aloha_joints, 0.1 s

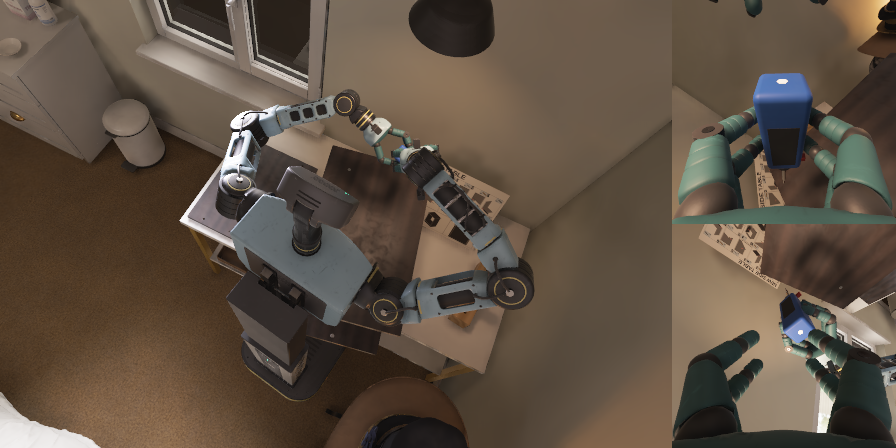R joints 139 48 -90 122 104 -81 -53, 412 -86 1498, 60 23 -77, -59 78 -23, 50, tips 18 -33 131, 19 33 131, -19 33 131, -19 -33 131. L joints 66 36 -52 102 116 -56 18, 464 -48 1395, -4 -95 -32, -84 20 -50, 34, tips 18 24 130, 19 -27 131, -19 -26 131, -19 25 130. Torso joints 938. Base. Camera -256 -200 2448, 37 16 -91, 56 -82 8
[1.144, 0.623, -0.915, 1.783, 2.026, -0.981, 0.319, 0.31, 0.018, 0.024, 0.130, 0.019, -0.027, 0.131, -0.019, -0.026, 0.131, -0.019, 0.025, 0.130, 2.433, 0.834, -1.567, 2.123, 1.823, -1.409, -0.929, 0.45, 0.018, -0.033, 0.131, 0.019, 0.033, 0.131, -0.019, 0.033, 0.131, -0.019, -0.033, 0.131, 0.938, 0.000, 0.000, 0.000]

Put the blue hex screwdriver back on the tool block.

[1.144, 0.625, -0.914, 1.786, 2.026, -0.981, 0.320, 0.18, 0.018, -0.012, 0.112, 0.020, 0.028, 0.086, -0.018, 0.028, 0.086, -0.018, -0.027, 0.092, 2.494, 0.587, -1.578, 1.932, 1.926, -1.580, -0.842, 0.45, 0.018, -0.033, 0.131, 0.019, 0.033, 0.131, -0.019, 0.034, 0.131, -0.019, -0.033, 0.131, 0.938, 0.000, 0.000, 0.000]
